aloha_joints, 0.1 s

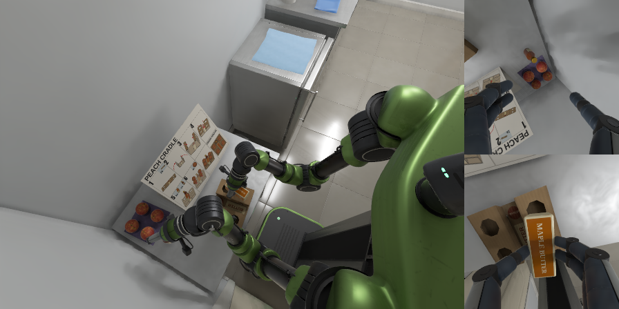R joints -23 7 128 35 -108 140, 417 -11 127, 0 0 -100, -13 -99 0, 34, tips 0 -26 145, 12 26 146, -12 26 147. L joints -10 16 138 -51 -96 -140, 540 270 286, 49 21 -85, 42 79 44, 89, tips 0 54 145, 12 -53 146, -12 -53 147. Torso joints 621. Base. Camera 275 226 1036, 23 -37 -90, -89 -46 -4
[-0.169, 0.278, 2.411, -0.886, -1.667, -2.443, 0.71, 0.000, 0.054, 0.145, 0.012, -0.053, 0.146, -0.012, -0.053, 0.147, -0.410, 0.124, 2.231, 0.609, -1.880, 2.446, 0.27, 0.000, -0.026, 0.145, 0.012, 0.026, 0.146, -0.012, 0.026, 0.147, 0.621, 0.000, 0.000, 0.000]

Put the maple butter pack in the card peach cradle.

[-0.168, 0.278, 2.411, -0.885, -1.667, -2.443, 0.71, 0.000, 0.054, 0.145, 0.012, -0.053, 0.146, -0.012, -0.053, 0.147, -0.531, 0.159, 2.159, 0.658, -1.894, 2.366, 0.16, 0.000, -0.009, 0.140, 0.012, 0.014, 0.143, -0.012, 0.011, 0.143, 0.621, 0.000, 0.000, 0.000]
